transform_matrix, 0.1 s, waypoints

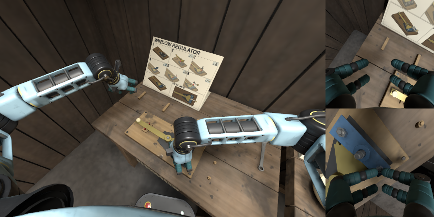R 298 -21 849, 0 0 -100, -91 -40 0, 5, tips 19 -11 109, 19 11 110, -19 11 109, -19 -12 109. L 561 267 945, 49 -4 -87, 6 -99 8, 40, tips 19 28 112, 19 -28 112, -19 -28 112, -19 28 112. Base. Camera 129 14 1369, 62 10 -77, 17 -99 0
right matrix: 0.405 -0.914 -0.002 0.298 -0.914 -0.405 0.002 -0.021 -0.003 0.001 -1.000 0.849; gripper: 0.005; thumb: 0.019 -0.011 0.109; index: 0.019 0.011 0.110; middle: -0.019 0.011 0.109; ring: -0.019 -0.012 0.109
left matrix: 0.868 0.060 0.492 0.561 0.092 -0.995 -0.041 0.267 0.487 0.081 -0.869 0.945; gripper: 0.040; thumb: 0.019 0.028 0.112; index: 0.019 -0.028 0.112; middle: -0.019 -0.028 0.112; ring: -0.019 0.028 0.112
base: 0.000 0.000 0.000

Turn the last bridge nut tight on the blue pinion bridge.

right matrix: 0.859 -0.512 -0.003 0.289 -0.512 -0.859 0.000 -0.029 -0.002 0.002 -1.000 0.850; thumb: 0.019 -0.010 0.109; index: 0.019 0.010 0.109
left matrix: 0.869 0.060 0.492 0.561 0.092 -0.995 -0.041 0.267 0.487 0.080 -0.870 0.945; thumb: 0.019 0.029 0.112; index: 0.019 -0.028 0.113; middle: -0.019 -0.029 0.113; ring: -0.019 0.029 0.112
base: 0.000 0.000 0.001
